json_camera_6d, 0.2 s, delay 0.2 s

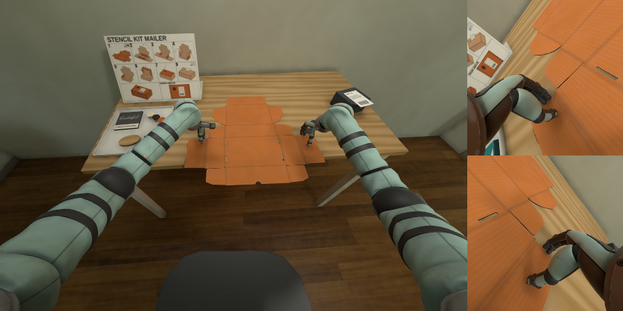R 316 -76 718, 1 67 74, -5 -74 67, 58, tips 13 3 104, 18 76 105, 4 72 105. L -140 -73 717, 1 74 68, 5 68 -74, 21, tips 13 -23 105, 18 -56 105, 4 -56 105. Base. Head 0 46. Camera 1336, 0 -58 -81
{"right": {"position": [0.316, -0.076, 0.718], "rotation": [-0.999, 0.045, -0.028, -0.052, -0.738, 0.673], "gripper": 0.058, "thumb": [0.013, 0.003, 0.104], "index": [0.018, 0.076, 0.105], "middle": [0.004, 0.072, 0.105]}, "left": {"position": [-0.140, -0.073, 0.717], "rotation": [0.999, -0.041, 0.032, 0.051, 0.676, -0.735], "gripper": 0.021, "thumb": [0.013, -0.023, 0.105], "index": [0.018, -0.056, 0.105], "middle": [0.004, -0.056, 0.105]}, "base": [0.000, 0.000, 0.000], "head": [-0.001, 0.803]}

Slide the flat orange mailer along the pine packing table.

{"right": {"position": [0.315, -0.077, 0.722], "rotation": [-0.999, 0.046, -0.026, -0.052, -0.733, 0.678], "gripper": 0.060, "thumb": [0.013, 0.003, 0.104], "index": [0.018, 0.076, 0.105], "middle": [0.004, 0.075, 0.105]}, "left": {"position": [-0.141, -0.074, 0.722], "rotation": [0.999, -0.041, 0.031, 0.051, 0.671, -0.740], "gripper": 0.021, "thumb": [0.013, -0.023, 0.105], "index": [0.018, -0.056, 0.106], "middle": [0.004, -0.055, 0.105]}, "base": [0.001, 0.000, 0.000], "head": [-0.001, 0.802]}
